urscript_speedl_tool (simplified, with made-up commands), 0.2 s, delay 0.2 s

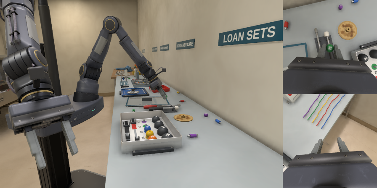R -173 194 294, 44 79 -44, -71 0 -70, 51. L 143 265 1009, 54 83 -12, -23 1 -97, 27. Base. Camera 366, -1 24 97, 100 3 0

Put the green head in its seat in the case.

right: speedl(in_tool([0.000, 0.000, 0.000, 0.00, 0.00, 0.00]), a=5)
right: rq_move(137)
left: speedl(in_tool([-0.041, 0.245, -0.028, -0.23, -0.02, 0.33]), a=5)
left: rq_move(255)
set_base([0.000, 0.000, 0.00])
